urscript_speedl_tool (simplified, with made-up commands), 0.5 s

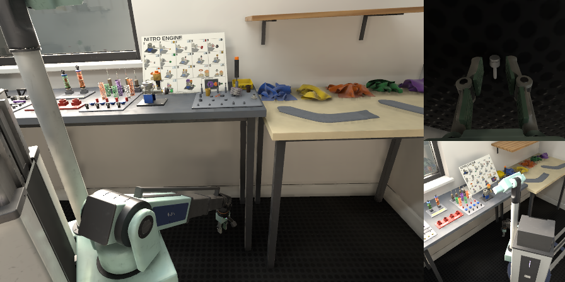R 11 1118 1090, -6 100 7, -76 0 -66, 30. Base. Camera 1161, -2 44 90, 100 5 0

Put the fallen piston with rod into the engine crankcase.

speedl(in_tool([0.006, 0.001, 0.024, 0.00, 0.00, 0.05]), a=5)
rq_move(176)
set_base([0.000, 0.000, 0.000])
